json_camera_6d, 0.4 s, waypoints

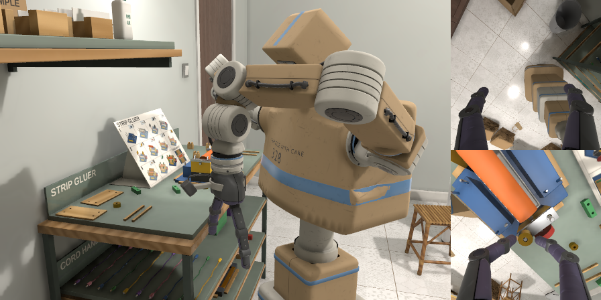R -16 -25 1797, 2 97 25, -51 -20 84, 31, tips 0 -24 146, 0 24 147. L 4 180 766, 1 97 24, -42 -21 88, 126, tips 0 75 146, 0 -74 147. Base. Camera 1354, -1 -97 -24
{"right": {"position": [-0.016, -0.025, 1.797], "rotation": [-0.859, 0.138, -0.492, -0.511, -0.203, 0.835], "gripper": 0.031, "thumb": [0.000, -0.024, 0.146], "index": [0.000, 0.024, 0.147]}, "left": {"position": [0.004, 0.180, 0.766], "rotation": [-0.906, 0.112, -0.409, -0.424, -0.215, 0.880], "gripper": 0.126, "thumb": [0.000, 0.075, 0.146], "index": [0.000, -0.074, 0.147]}, "base": [0.000, 0.000, 0.000]}

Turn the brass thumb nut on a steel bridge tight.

{"right": {"position": [-0.016, -0.025, 1.797], "rotation": [-0.736, 0.174, -0.654, -0.677, -0.166, 0.717], "gripper": 0.006, "thumb": [0.000, -0.008, 0.142], "index": [0.000, 0.001, 0.140]}, "left": {"position": [0.004, 0.180, 0.766], "rotation": [-0.905, 0.111, -0.410, -0.425, -0.216, 0.879], "gripper": 0.126, "thumb": [0.000, 0.075, 0.146], "index": [0.000, -0.074, 0.147]}, "base": [0.000, 0.000, 0.000]}
